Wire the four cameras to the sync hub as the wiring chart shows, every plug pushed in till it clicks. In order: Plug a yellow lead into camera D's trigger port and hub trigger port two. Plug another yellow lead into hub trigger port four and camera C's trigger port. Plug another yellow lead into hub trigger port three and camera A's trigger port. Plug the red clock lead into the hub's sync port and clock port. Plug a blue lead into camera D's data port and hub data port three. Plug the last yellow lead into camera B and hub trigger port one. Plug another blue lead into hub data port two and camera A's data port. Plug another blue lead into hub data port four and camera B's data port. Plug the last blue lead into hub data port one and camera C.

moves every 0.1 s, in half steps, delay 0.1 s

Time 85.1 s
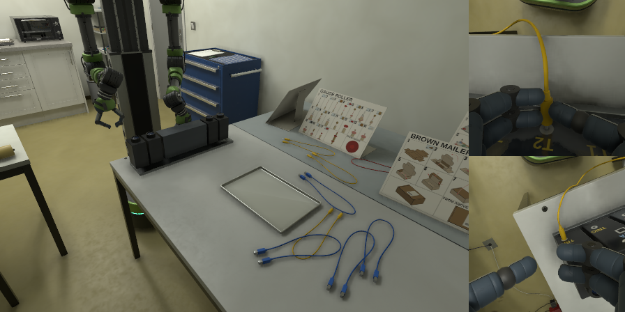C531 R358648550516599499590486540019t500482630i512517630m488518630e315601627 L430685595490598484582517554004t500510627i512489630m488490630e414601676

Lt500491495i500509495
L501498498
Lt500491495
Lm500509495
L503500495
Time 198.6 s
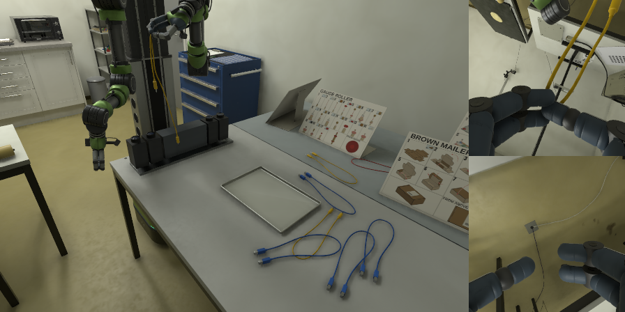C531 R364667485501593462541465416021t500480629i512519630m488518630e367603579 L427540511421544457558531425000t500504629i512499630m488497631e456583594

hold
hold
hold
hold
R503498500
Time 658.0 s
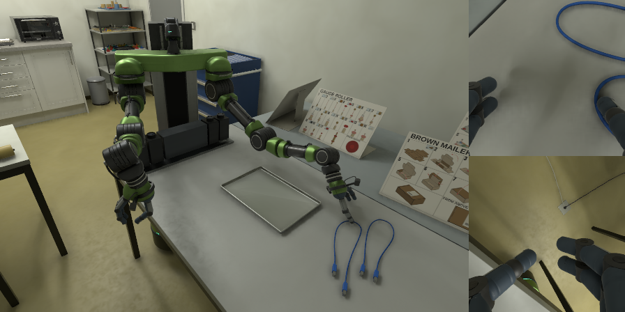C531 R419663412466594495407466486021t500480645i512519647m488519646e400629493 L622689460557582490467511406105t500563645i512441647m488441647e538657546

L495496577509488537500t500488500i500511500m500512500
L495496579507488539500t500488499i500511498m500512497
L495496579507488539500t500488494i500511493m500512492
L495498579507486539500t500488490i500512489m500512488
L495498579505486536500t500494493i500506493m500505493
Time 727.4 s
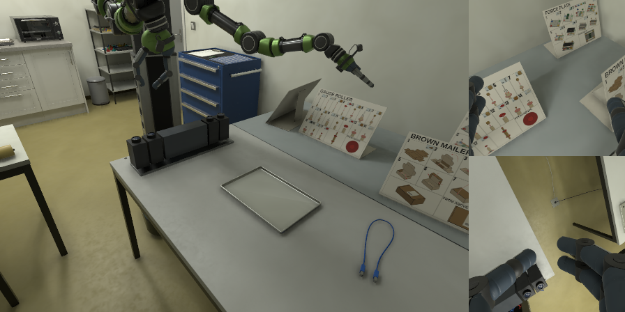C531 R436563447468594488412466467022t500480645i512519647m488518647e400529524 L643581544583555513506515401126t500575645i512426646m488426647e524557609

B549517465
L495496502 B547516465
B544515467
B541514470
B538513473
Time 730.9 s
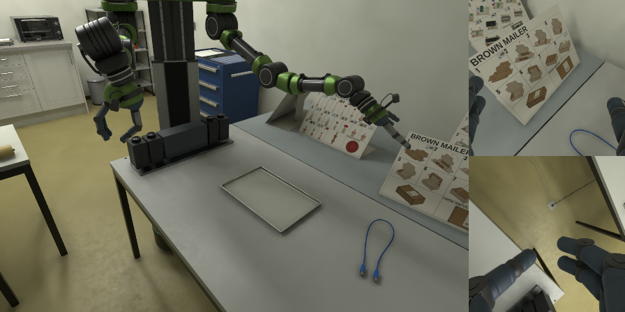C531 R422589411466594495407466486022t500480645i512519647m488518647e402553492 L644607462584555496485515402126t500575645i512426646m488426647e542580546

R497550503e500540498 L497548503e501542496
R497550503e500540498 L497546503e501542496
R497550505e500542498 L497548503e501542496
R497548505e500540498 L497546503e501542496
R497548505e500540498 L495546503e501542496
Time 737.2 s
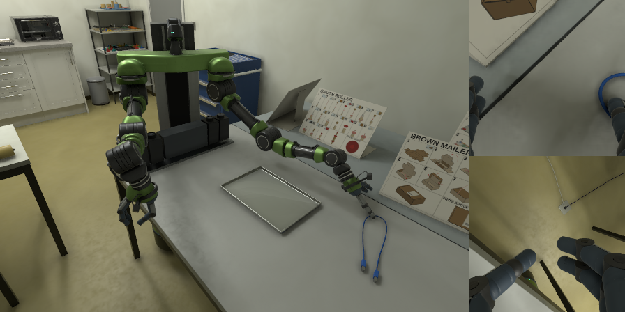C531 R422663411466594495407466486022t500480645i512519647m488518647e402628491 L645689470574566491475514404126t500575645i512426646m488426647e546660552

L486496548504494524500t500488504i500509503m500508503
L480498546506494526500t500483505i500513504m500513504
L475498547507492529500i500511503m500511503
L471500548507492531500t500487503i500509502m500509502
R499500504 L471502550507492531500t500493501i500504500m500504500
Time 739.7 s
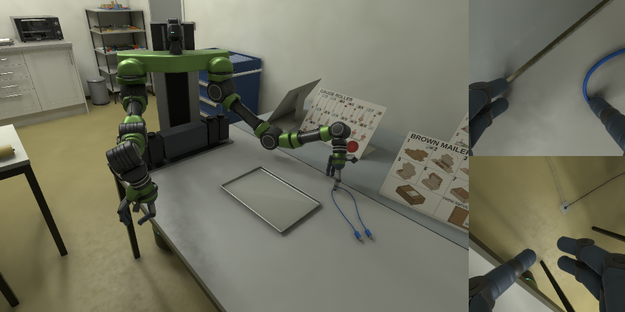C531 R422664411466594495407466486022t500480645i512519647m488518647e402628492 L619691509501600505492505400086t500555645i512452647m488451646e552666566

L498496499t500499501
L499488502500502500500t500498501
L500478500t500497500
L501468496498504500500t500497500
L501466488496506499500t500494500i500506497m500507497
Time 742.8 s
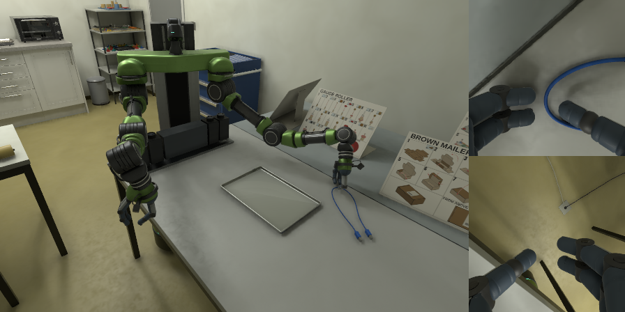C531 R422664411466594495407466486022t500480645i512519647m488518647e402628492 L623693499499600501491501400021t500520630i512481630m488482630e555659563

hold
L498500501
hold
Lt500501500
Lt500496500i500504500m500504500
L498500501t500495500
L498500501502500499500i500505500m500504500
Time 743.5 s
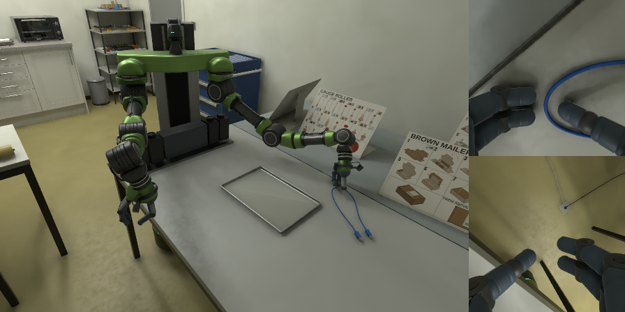C531 R422664411466594495407466486022t500480645i512519647m488518647e402628492 L623695499500600500492500400020t500519629i512482630m488482630e554660563

Lt500496500i500505500m500504500
L498500501t500496500i500505500m500504500
Lt500496501i500505501m500504501
Lt500496501i500505500m500504500
Lt500496501i500505500m500505500
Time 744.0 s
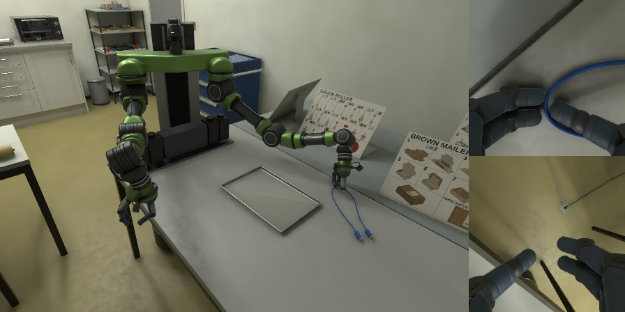C531 R422663411466594495407466486022t500480645i512519647m488518647e402628492 L623695498500600501492501400004t500511629i512490631m488489631e554660563

Lt500496501i500505500m500505500
Lt500496501i500505500m500505500
Lt500496501i500505500m500505500
Lt500495501i500506500m500505500
Lt500495500m500506500
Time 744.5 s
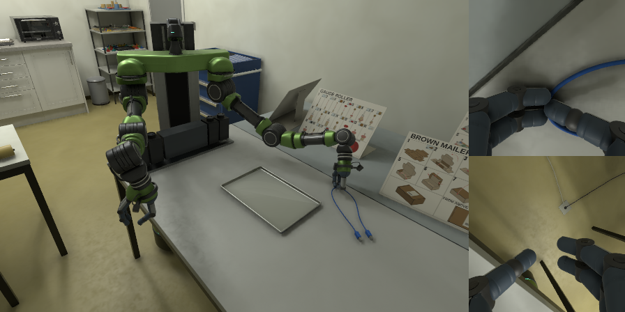C531 R422663411466594495407466486022t500480645i512519647m488518647e402628492 L623695498500600500492500400000t500506630i512495632m488494631e554660563

L498500501t500496498i500504497m500503498
L499494504t500492494i500508494m500507495
L499482504t500488491i500511492m500510493
R497498503 L499464506
L498452508
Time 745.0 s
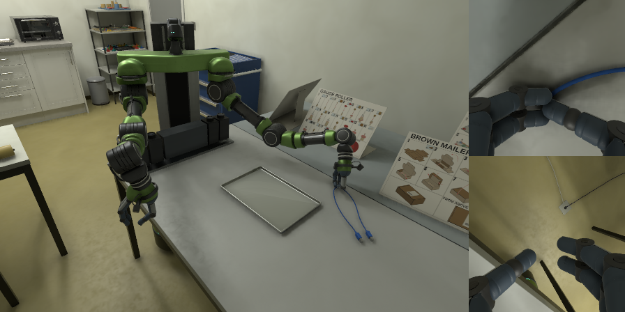C531 R422664411466594495407466486022t500480645i512519647m488518647e402628492 L623693499500600501492501400000t500505630i512496632m488496631e554660563

L499452512
L499460512
L500474508
hold
hold
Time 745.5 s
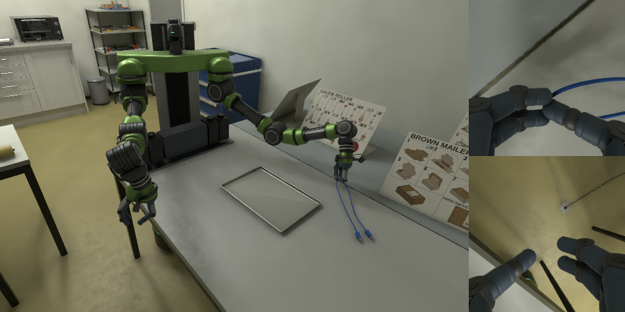C531 R422663411466594495407466486022t500480645i512519647m488518647e402628492 L623685500500600501492501400000t500505630i512496632m488497631e556658563

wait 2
R497494503 L498494501
R497488503e500482500 L498488501e500488498
R497480503e500474500 L498478501e500480498
R497472503e500466500 L498470501e500470500
R497466503e500460500 L497464503e498462500
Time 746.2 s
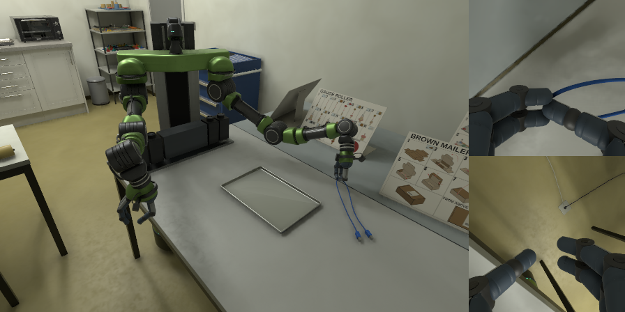C531 R422662411466594495407466486022t500480645i512519647m488518647e402627491 L623684500500600501492501400000t500505630i512496632m488497631e556656563

R497458503e500452500 L498456501e498454500
R497452503e500446500 L498450501e500450498
R497444503e500440498 L498442501e501446496
R497442503e500438498 L498440501e501446496
R497446503e500442498 L498444501e500448498
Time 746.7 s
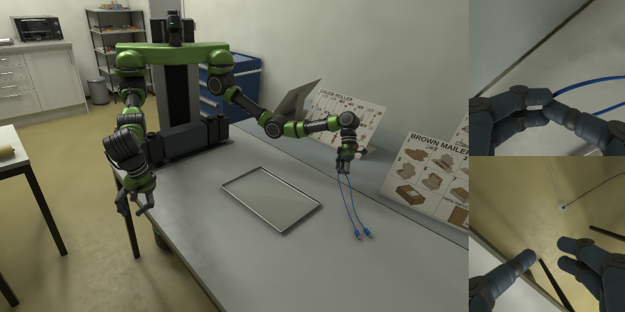C531 R422653411466594495407466486022t500480645i512519647m488518647e402618491 L623674501500600501492501400000t500505630i512496632m488497631e556647563

R497452503e500446500 L498450501e500450498
R497452503e500446500 L498452501e500452498
R497454503e500448500 L498454501e500452498
R497452503e500446500 L498452501e500452498
R497454503e500448500 L497452503e500452498
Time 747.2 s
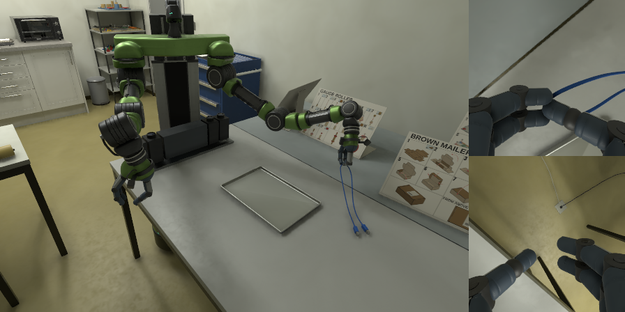C531 R422641411466594495407466486022t500480645i512519647m488518647e402607491 L623663500500600501492501400000t500505630i512496632m488497631e556636563

R497454503e500448500 L498452501e500452498
R497458505e500452500 L498456501e499454498
R497458505e500450500 L498456501e499454498
R497456503e500448500 L496454501e499452498
R497454503e502444500 L496452501e500450498
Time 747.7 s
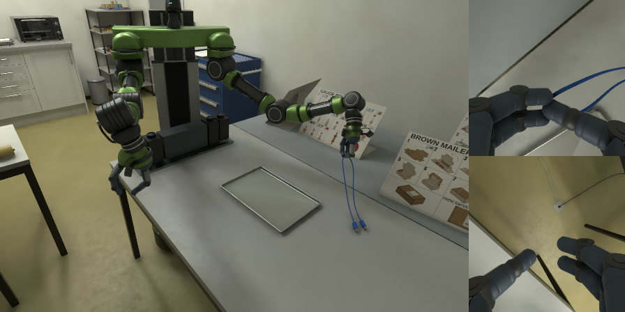C531 R422632411466594495407466486022t500480645i512519647m488518647e402597491 L623654500500600501492501400000t500505630i512496632m488497631e556627563

R497448503e502442500 L498448501e500448498
R497452505e500446500 L497450503e500450498
R497452505e500446500 L497450503e500448498
R497450503e500442500 L497448503e500446498
R497448503e500438498 L498446501e500444498
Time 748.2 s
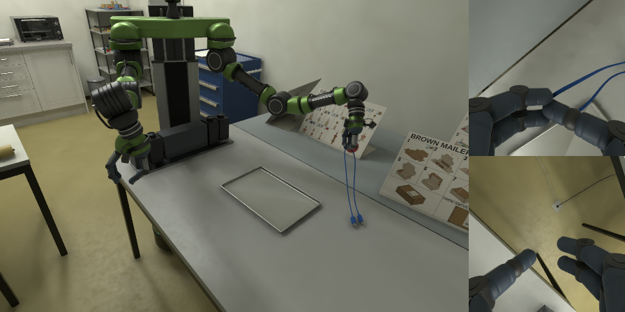C531 R422621411466594495407466486022t500480645i512519647m488518647e402587491 L623643501500600501492501400000t500505630i512496632m488497631e556617563

R497448503e500440498 L498446501e500444498
R497446505e500440500 L498444501e501444496
R497450505e500442500 L498448501e500446498
R497448503e500440500 L498446501e500446498
R497452503e500444500 L498450501e500448498
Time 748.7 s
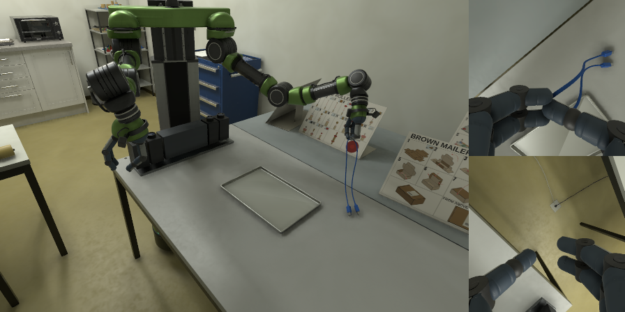C531 R422610411466594495407466486022t500480645i512519647m488518647e402576491 L623632501500600501492501400000t500505630i512496632m488497631e556605563

R497452503e500444500 L496450501e500450498
R497452505e500446500 L496452501e500450498
R497452505e500444500 L496450501e500450498
R497452505e500444500 L497450503e500448498
R497450505e500442500 L497448503e500446498
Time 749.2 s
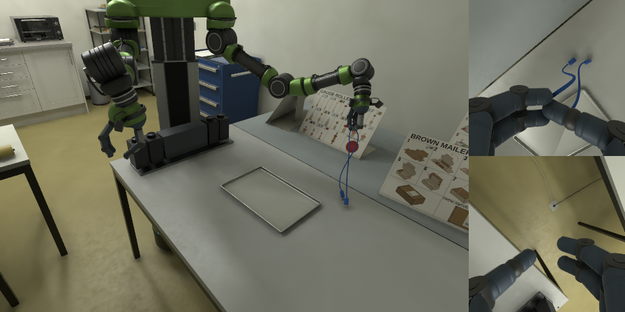C531 R422600411466594495407466486022t500480645i512519647m488518647e402565491 L623622500500600501492501400000t500504630i512496632m488497631e556595563

R497448503e500438500 L497446503e500444498
R497448503e500438498 L498444501e500444498
R497450503e500440498 L498448501e501446496
R497452505e500444500 L498450501e501448496
R497452505e500444500 L496450501e500448498
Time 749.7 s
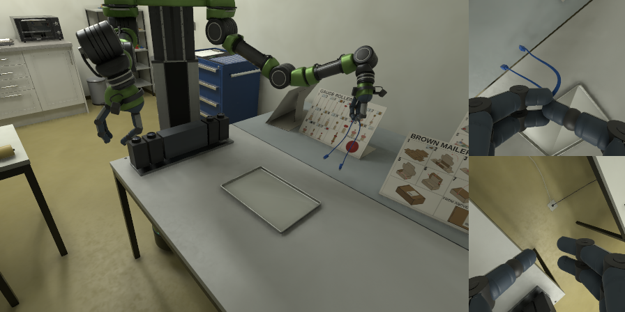C531 R422589411466594495407466486022t500480645i512519647m488518647e402554491 L623610501500600501492501400000t500504630i512496632m488497631e556584563

R497450505e500442500 L496448501e500446498
R497448505e500440500 L495446503e500446498
R495450505e500440500 L497448503e500446498
R495450505e500440498 L497448503e500446498
R497450503e500440498 L498448501e501444496
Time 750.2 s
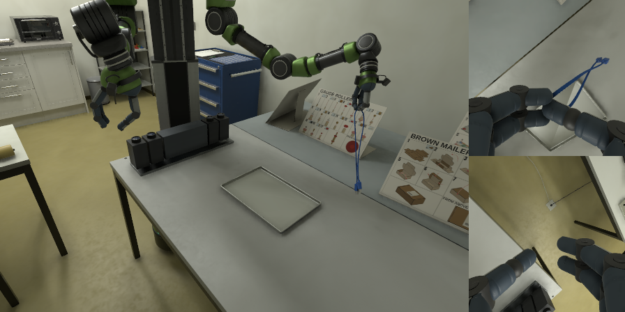C531 R422578411466594495407466486022t500480645i512519647m488518647e402544491 L623600500500600501492501400000t500504630i512496632m488497631e556573563

R497450503e500440498 L498448501e501446496
R497452505e500442498 L498450501e501448496
R497456505e500448500 L495456503e500450498
R497464505e500452500 L495462503e498452500
R497472505e500458500 L495470503e498462500
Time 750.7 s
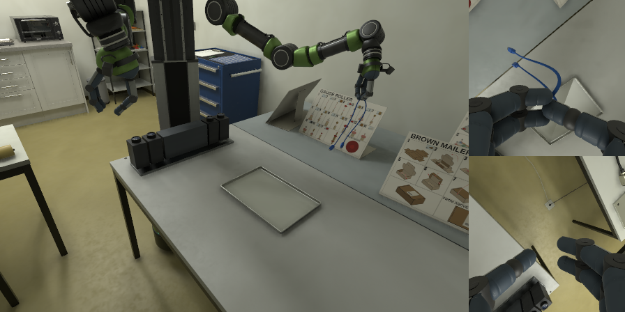C531 R422567411466594495407466486022t500480645i512519647m488518647e402533491 L623589500500600501492501400000t500504630i512496632m488497631e556563563

R495482505 L498478501e500472498
R495488505 L498486501
hold
R497496503
hold
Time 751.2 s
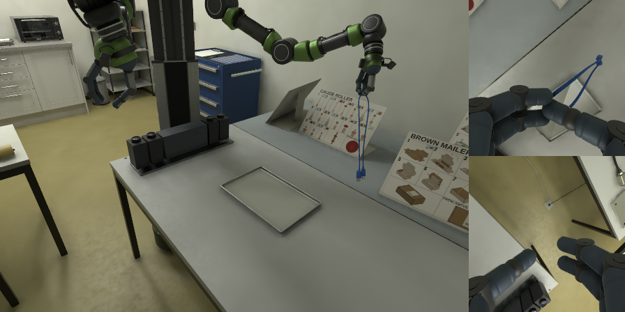C531 R422564411466594495407466486022t500480645i512519647m488518647e402529492 L623586500500600501492501400000t500504630i512496632m488497631e556558563

hold
hold
hold
hold
hold
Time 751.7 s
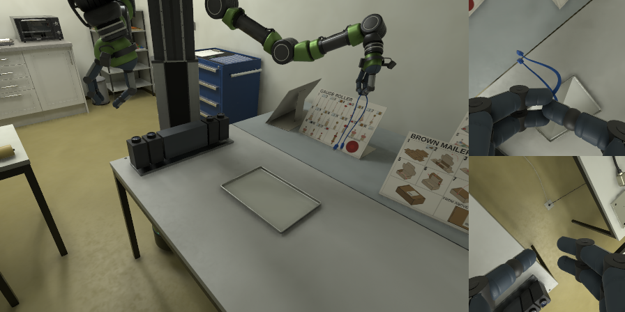C531 R422564410466594495407466486022t500480645i512519647m488518647e402529492 L623585501500600501492501400000t500504630i512496632m488497631e556558563

hold
R498502501492500498500 L492496500499500498500
R498506500483500494500 L488494499499502496500
R498514501471500491500 L481496495498504493500
R496518509464498489500 L476496488498506491500
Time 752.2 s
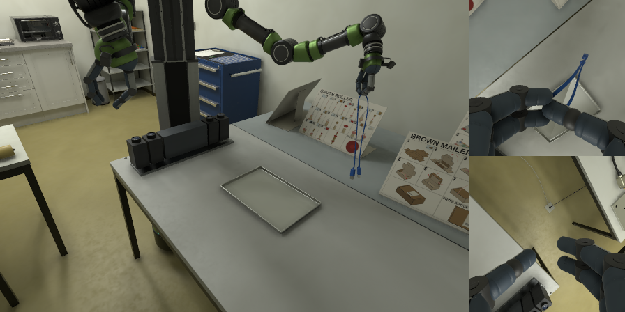C531 R423564410467594491407466488022t500480645i512519647m488518647e402533492 L622585500501600500492500400000t500504630i512496632m488497631e555559563

R494528531458498485500 L466500479499510487500
R490536553456496485500 L460500471500514484500
R491550568465496485500 L449506464503518482500
R492560570476496488500 L441506456503520480500
R496568565488496491500 L432510451504522478500
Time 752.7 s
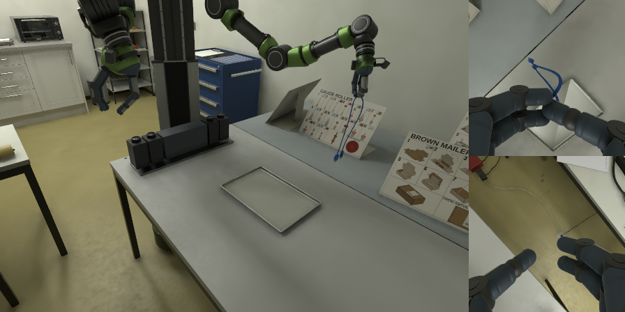C531 R422571416478590463404474495022t500480645i512519647m488518647e399566504 L616586495511599499483501401000t500504630i512496632m488497631e549565561

R497570559496494493500 L427510448504524478500
R500572558500494494500 L416510447504526476500
R500572558500494494500 L406510449503528474500
R499572560501494494500 L389508451502530469500
R499572562503494495500 L372508452503534466500
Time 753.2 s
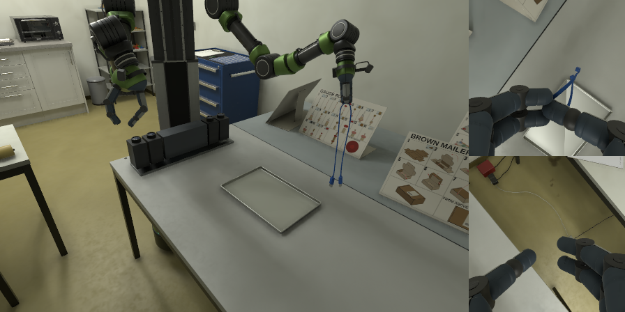C531 R422586429485589457402479492022t500480645i512519647m488518647e395585519 L600589483528596499466508406000t500504630i512497632m488497631e537574556

R498572564505496495500 L355506454503538464500
R498574564505496495500 L344508458504542462500i500510494
R499576562507494496500 L338510464504544462500
R501576562507494496500 L335510474506544462500
R500578564509494496500 L336510487508544463500
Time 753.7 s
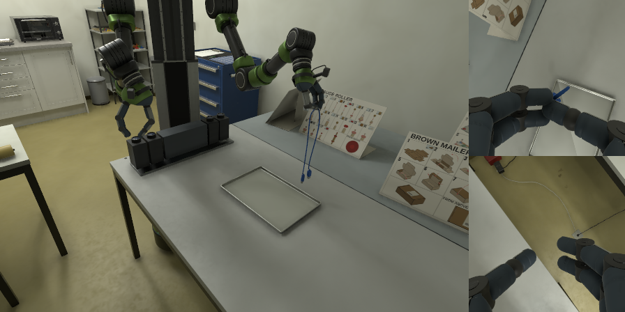C531 R422603443490591460402483488022t500480645i512519647m488518647e391597533 L570591473552585488445523420000t500504630i512497632m488497631e515588556

R501580566512496495500 L336512497507544465500
R501582568514496495500 L335514507507544465500
R500584570516494496500 L336514518508544463500
R500586570516494496500 L339514533508546463500
R502588573517494496500 L342514544509546463500
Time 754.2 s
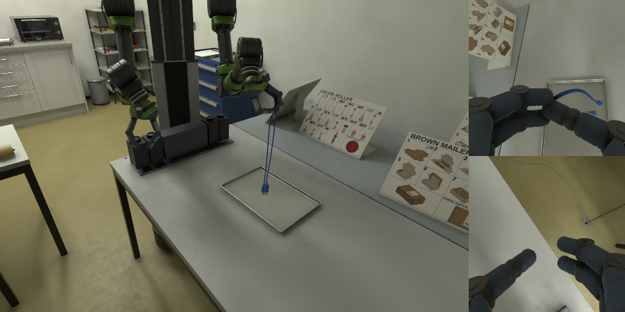C531 R423621457494594467402488482022t500480645i512519647m488518647e388604547 L534593471567568472431545443000t500504630i512497632m488497631e494600565

R503592575519496497500 L345516557510548461500
R502596579521496497500 L351518567510550459500
R502600579522496495500 L360520579513550458500
R502600581524496496500 L367520590513552458500
R503594575524498496500 L383518594513550458500
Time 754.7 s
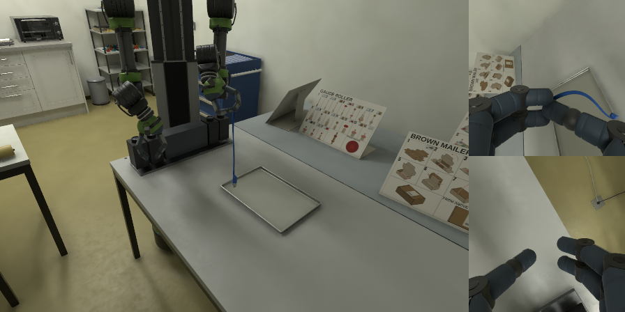C531 R424642474498598482403493477022t500480645i512519647m488518647e384609560 L499597483571549450433570474000t500504630i512497632m488497631e481608585

R503584569523498498500 L397516595513548458500
R502570556519498499500 L416512592510544459500
R503556546515498498500 L430508587509542463500
R502536532511500499500 L445504579507538467500
R502518517 L457500570506534470500
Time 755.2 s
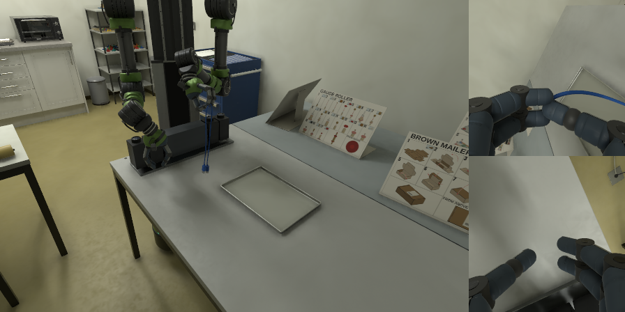C531 R424659487500600496403499475022t500480645i512519647m488518647e382610568 L478599501563535431452588500000t500504630i512497632m488497631e483611607

R500504506 L467498564505530472500
L472498561505528472500
L475500556505526472500
L481502551505524474500
L485502542504520478500
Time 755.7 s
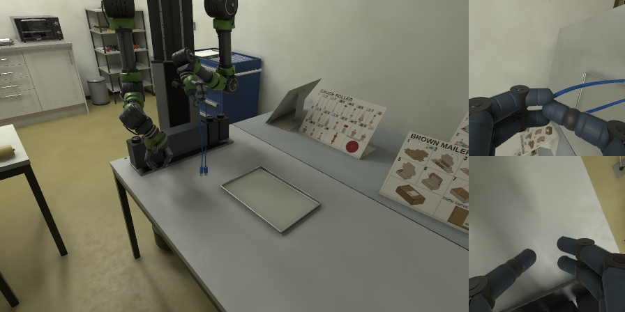C531 R424663490500600500403500475022t500480645i512519647m488518647e382610568 L468599517549524416477596514000t500504630i512497632m488497631e493611619

L491502535504518483500
L494500523503512488500
hold
hold
hold
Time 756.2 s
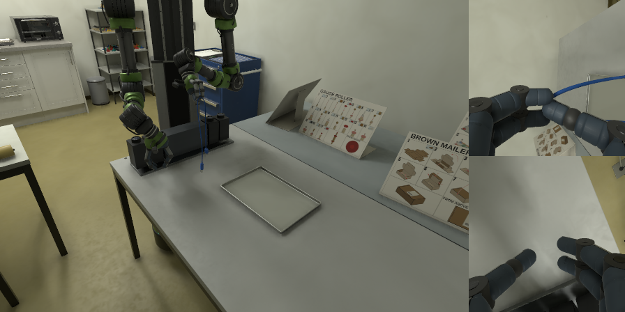C531 R424663490500600500403500475022t500480645i512519647m488518647e382610568 L466600523542521411491598519000t500504630i512497632m488497631e499609624

hold
L500500502
R502500500 L501502502
R502500499
hold
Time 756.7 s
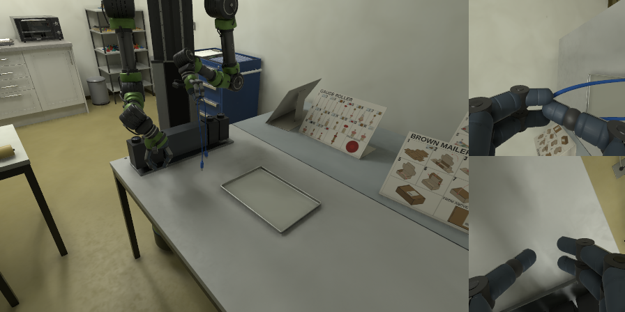C531 R424663490500600500403500475022t500480645i512519647m488518647e382610568 L466600523542521411491598519000t500504630i512497632m488497631e499609624

R500498500
hold
hold
hold
B498500504
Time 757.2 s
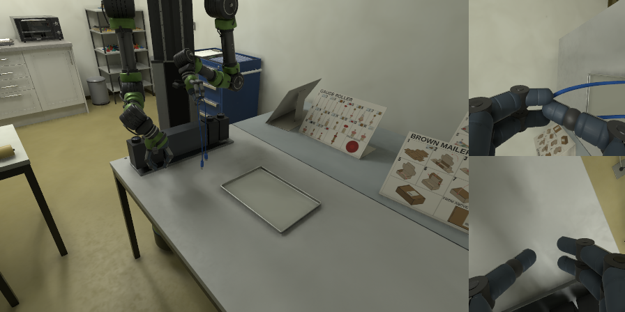C531 R425663490500600500403500475022t500480645i512519647m488518647e382610568 L466600523542521412491598519000t500504630i512497632m488497631e499609624

B492500516
B484500533
B476501549
B470501560
B468500564
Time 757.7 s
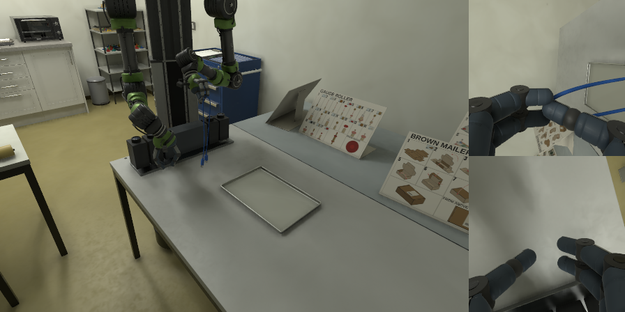C531 R434663495500600500406500467022t500480645i512519647m488518647e385610570 L473600532549521416490598518000t500504630i512497632m488497631e497609636

B470500561
B475500551
B483500536
B492500518
hold
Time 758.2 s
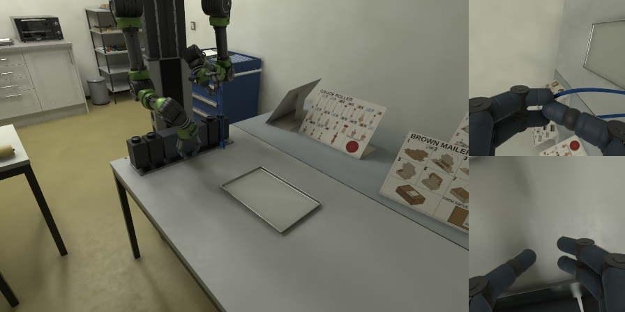C531 R453662514500600500414500449022t500480645i512519647m488518647e390610576 L484600558565521427486598515000t500504630i512497632m488497631e487609664

hold
hold
hold
hold
hold
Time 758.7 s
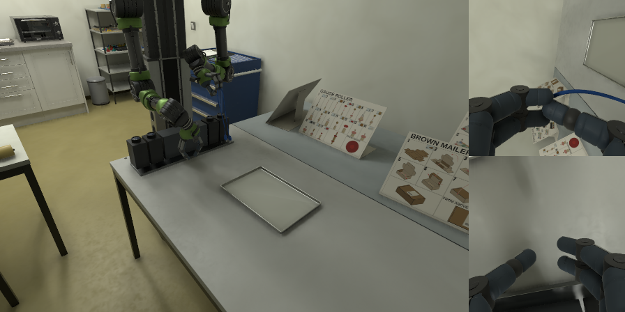C531 R454663514500600500414500448022t500480645i512519647m488518647e391610576 L485600558566521428486598516000t500504630i512497632m488497631e486609664

hold
hold
hold
hold
hold
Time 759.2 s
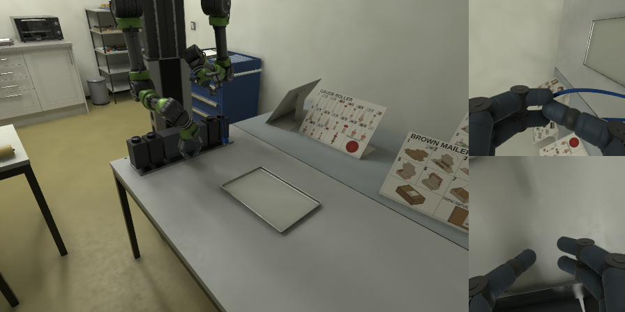C531 R454663514500600500414500448022t500480645i512519647m488518647e391610576 L484600558566521427486598516000t500504630i512497632m488497631e486609664

hold
hold
hold
L499518502506500506500
R502500501 L497540501515502514500
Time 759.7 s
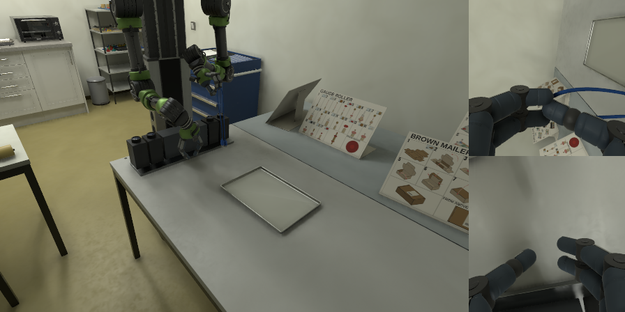C531 R454663514500600500414500448022t500480645i512519647m488518647e391610576 L484600558566521427486598516000t500504630i512497632m488497631e486609664

R503502499 L501568498524500522500
R504502500 L509586489530500528500
L529590464528500527500
R503502499 L550582441526500523500
L565572425522500521500
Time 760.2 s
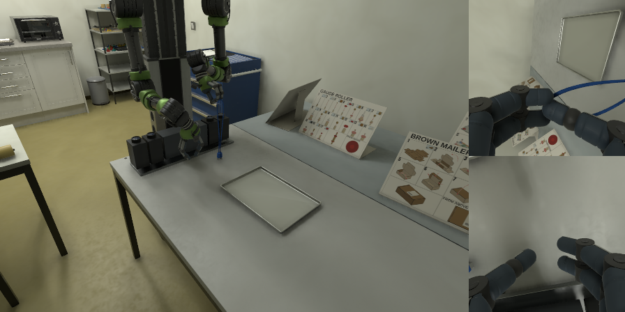C531 R455663514500600500414500448022t500480645i512519647m488518647e391610576 L486615556561542433472591531000t500504630i512497632m488497631e482610663

R502500501 L570566421522500518500
L569562418519500519500
L567560417519500519500
R501500505 L563564416519500519500
R505502508 L559568419520502521500
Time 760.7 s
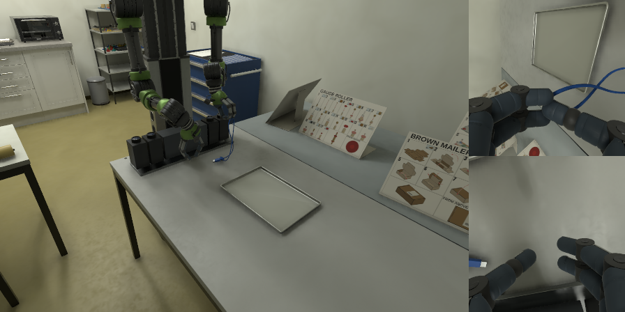C531 R455663514500600500414500448022t500480645i512519647m488518647e391610576 L501631538553561441459579545000t500504630i512497632m488497631e477612645

R510504511 L557574422521502522500
R514506516500498500500 L558578428523500523500
R518508520 L558584435528500524500
R522510525500496500500 L557590441529500525500
R527512533500496500500 L557592446527500521500
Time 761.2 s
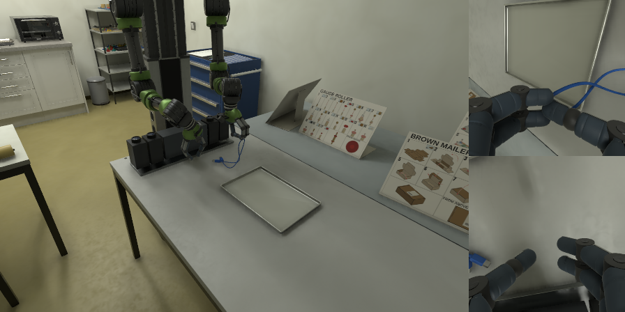C531 R458665516500600500415500448022t500480645i512519647m488518647e391610576 L514648521541578453447562558000t500504630i512497631m488497631e482608620

R534516540500496500500 L556594447523500516500
R540520550500494500500 L549596446514500511500
R543522557 L544596447
R540522557500494500500 L535590454497500501500
R536520552 L529580459491500495500
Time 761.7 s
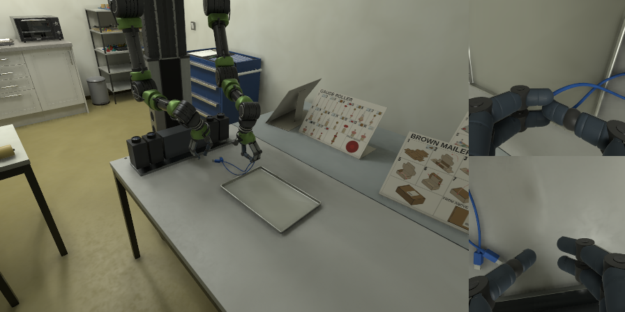C531 R465669525499600500417499444022t500480645i512519647m488518647e392611578 L526670508531589466441546566000t500504630i512497631m488497631e492596596

R528516543499496497500 L523564470487500490500
R519512535501496498500 L521548478488500488500i500509494
R510506522 L512526488491502492500t500496495i500503496m500502497
L505510496t500508499i500490499m500490499
Lt500514499i500483500m500483500
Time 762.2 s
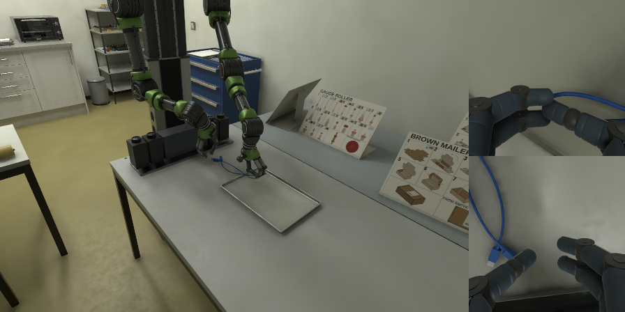C531 R471672534500600500419500442022t500480645i512519647m488518647e392611580 L531684501536584460444554563000t500504629i512497631m488497631e497584583

Lt500514501i500486500
Lt500512501i500488500m500488501
Lt500507501i500494500
hold
Lm500499500
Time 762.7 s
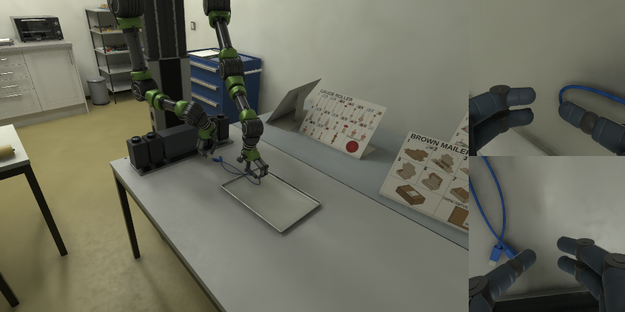C531 R472672534500600500419500442022t500480645i512519647m488518647e392611580 L532684501536584459444554563024t500521629i512480630m488480631e497584583

hold
L498494503
L493480507
L484462514
L476442528
L471426543497496501500
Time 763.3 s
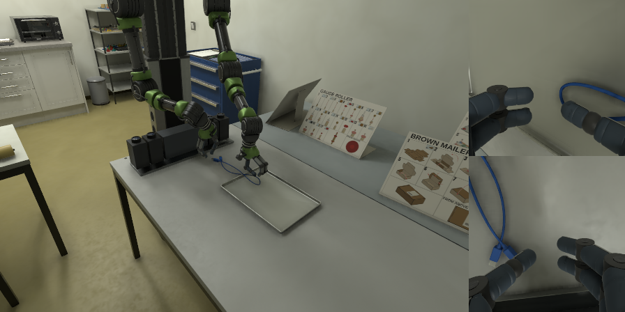C531 R472672534500600501419500442022t500480645i512519647m488518647e392611580 L530681502536584460444554563026t500522630i512479631m488479631e496589588

L475428567490476505500
L481438589480454514500
L485450608477434523500
L488456619480424530500
L488464624486420534500
